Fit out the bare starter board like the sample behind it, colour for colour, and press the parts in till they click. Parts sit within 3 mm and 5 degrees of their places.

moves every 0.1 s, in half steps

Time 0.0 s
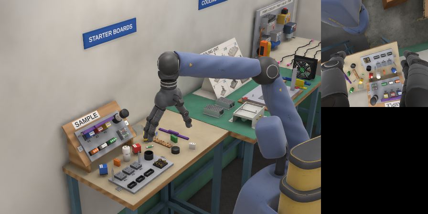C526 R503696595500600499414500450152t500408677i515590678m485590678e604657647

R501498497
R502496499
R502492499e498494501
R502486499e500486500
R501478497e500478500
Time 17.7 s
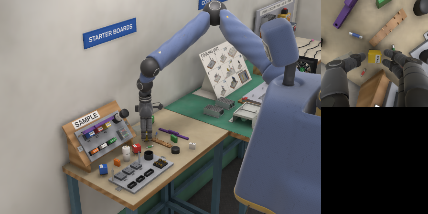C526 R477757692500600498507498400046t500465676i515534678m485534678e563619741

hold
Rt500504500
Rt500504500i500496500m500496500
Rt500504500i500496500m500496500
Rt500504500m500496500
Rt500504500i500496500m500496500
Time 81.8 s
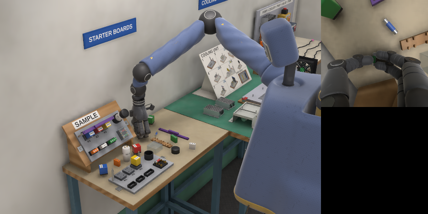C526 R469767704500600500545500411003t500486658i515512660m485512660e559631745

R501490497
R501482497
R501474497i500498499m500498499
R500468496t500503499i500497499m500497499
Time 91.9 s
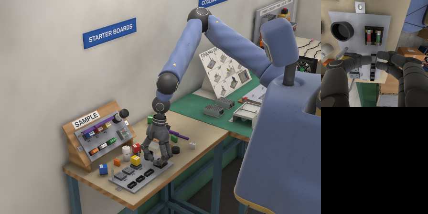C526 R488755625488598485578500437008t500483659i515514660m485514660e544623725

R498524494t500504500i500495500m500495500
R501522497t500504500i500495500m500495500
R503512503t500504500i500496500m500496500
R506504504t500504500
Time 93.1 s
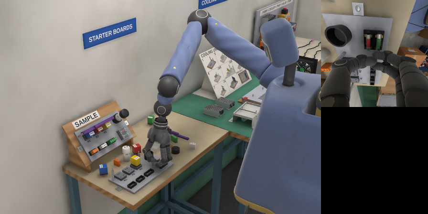C526 R489759626487598484578500437000t500494656i515504658m485504658e544627728

R499500498t500499500i500500499m500500499
R497502493t500498500i500501500m500501500
R498500490t500496501i500502501m500502501
Rt500497502
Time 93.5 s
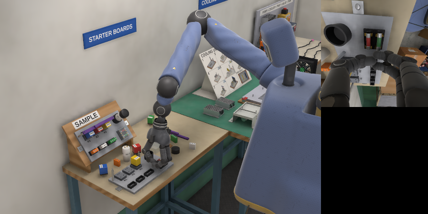C526 R489759626487598484578500437000t500492656i515505659m485505659e544627727

R500498496i500502501m500502501
hold
R499496498t500508496i500494497m500494497
R501484497t500516489i500487492m500487492
R504474498502500499500t500519485i500483489m500483489
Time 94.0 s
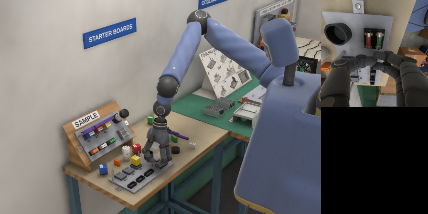C526 R488758626487598484578500437000t500494656i515504658m485504658e544626727

R510474504505500496500t500513491i500489493m500489493e508474492
R515484511509500492500t500507495i500494496m500494496
R523492518515500489500t500504497i500497498m500497498
R526498521516500487500t500501499i500499500m500499500
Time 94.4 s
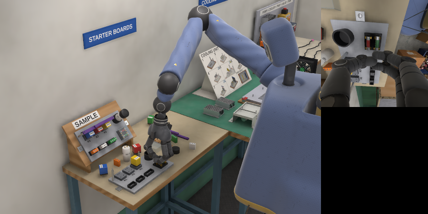C526 R492755628492599490578500437000t500495655i515504657m485504657e544621724

R528500521516500487500t500499500i500501500m500501500
R525502518514500487500t500496502i500503502m500504502
R515508511509500492500t500495502i500504502m500504502
R508514503505500496500t500496502
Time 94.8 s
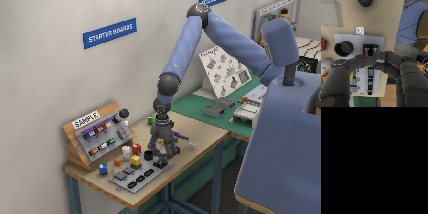C526 R497756633499600499578500437000t500491656i515506659m485507659e543618719

R503516501m500501501
R501514497t500508496i500494497m500494497
R501512497t500516490i500487492m500486492
R501512497t500520486i500483489m500483490e495504493
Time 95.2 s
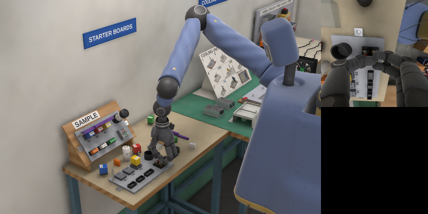C526 R497759633500600499578500437000t500494655i515504658m485504657e541620719

R499512498t500513490i500488492m500488493e495504493
R499514498t500508494i500492495m500492496e493510499
R499516498t500504497i500496498m500496498e492516501
R500518500t500501499i500499500m500499500e492518501
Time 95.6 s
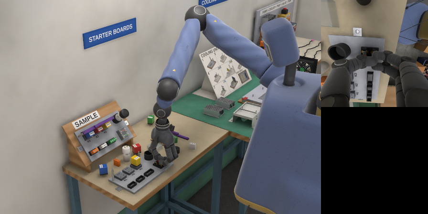C526 R497760633500600500578500437000t500495653i515503655m485503656e540620718

R498522501t500508495i500493497m500493497
R498526501t500515491i500488494m500488494
R498526501t500515492i500488495
Rm500488496
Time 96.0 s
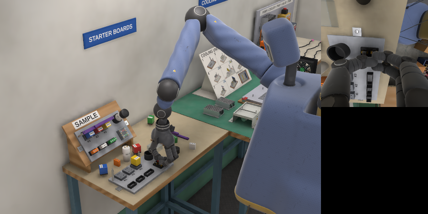C526 R497761633500600500578500437000t500496651i515503653m485503653e540620718

R498524501t500513494
hold
R498522501i500487496m500487496
R498508501t500513494
R498490501t500514494
R500472506
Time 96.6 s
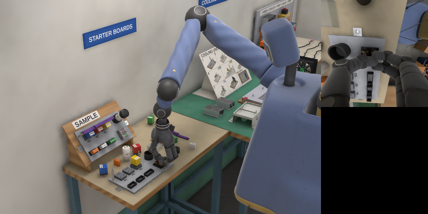C526 R497760633500600500578500437000t500496654i515503656m485503656e540620718

R504454516t500515490i500486492m500486492
R505450542t500507496i500493497m500493497
R497460571t500505497i500494497m500494497e554476545
R483478588m500494497e551486548
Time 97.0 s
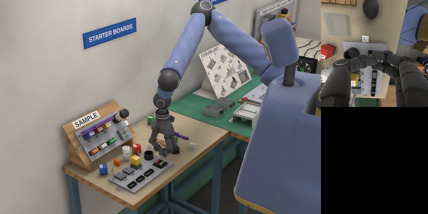C526 R497752642500600500578500437000t500496655i515503658m485503658e549615724

R471488586t500505497i500495497m500495497
R472500566502500499500
R481506543t500504498i500496498m500496498
R491506519t500502498i500498498m500498498
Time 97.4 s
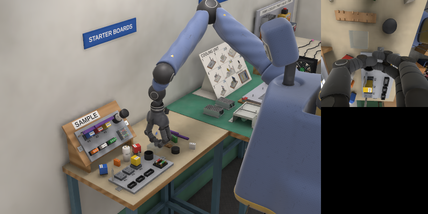C526 R491751657500600499578499437000t500495656i515503658m485503658e555615731

Rt500500499i500499499m500499499
Rt500499500i500501500m500501500
hold
Rt500497502i500503501m500503501
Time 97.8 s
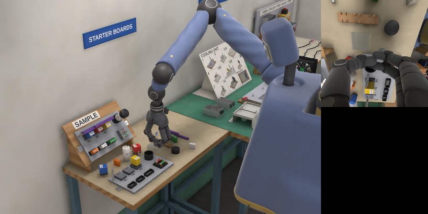C526 R491752657500600500578500437000t500494656i515504658m485504658e555615731

Rt500496502i500503501m500503501
Rt500496502i500503501m500503501
Rt500488510i500512509m500509507
Rt500467521i500536521m500536521
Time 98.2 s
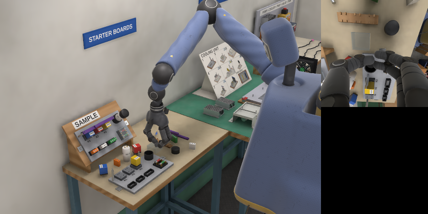C526 R491752657500600500578500437004t500485663i515512664m485511663e555615731

Rt500440522i500559522m500559523
Rt500431510i500564512m500566513
Rt500452500i500546500m500547500
Rt500476496i500525495m500525495
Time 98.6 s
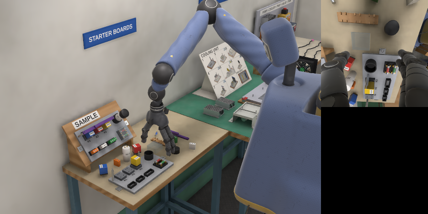C526 R491752657500600500578500437142t500415679i515580682m485580681e555615731

Rt500491498i500515496m500515496
Rt500495498i500508497m500508497
Rm500505499
Rt500503499i500497499m500497499
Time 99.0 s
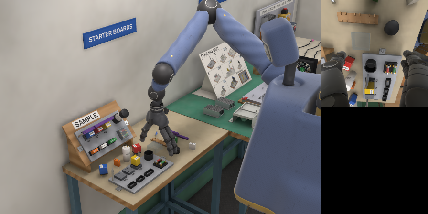C526 R491752657500600500578500437152t500409677i515590678m485590678e555615731

R499490498t500511500i500488500m500488500
R499480498t500513500i500488500
R499470498t500511500i500488500m500489500
R499468503t500507500i500489500m500489500
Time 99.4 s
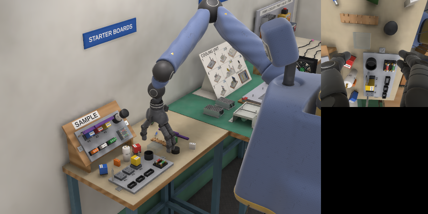C526 R491748658500600500578500437129t500423677i515575678m485576678e556613731

R497476512t500505500i500489500m500489500
R495486524499500498500t500505500i500489500m500489500
R492496538t500506500i500489500m500489500e519502518
R489504546t500507500i500489500m500489500e519506520
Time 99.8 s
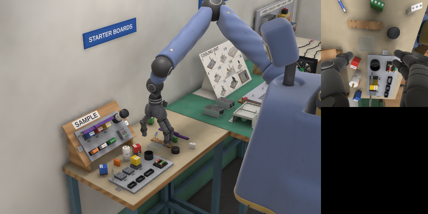C526 R490746664501600499578499437109t500430677i515561678m485562678e560612733

R490510543499500498500t500508500i500488500m500489500e513512521
R491516534t500509500i500488500m500489500e506518519
R493522520t500509500i500488500m500488500e497520514
R497528508t500509500i500495500m500490500e491522508
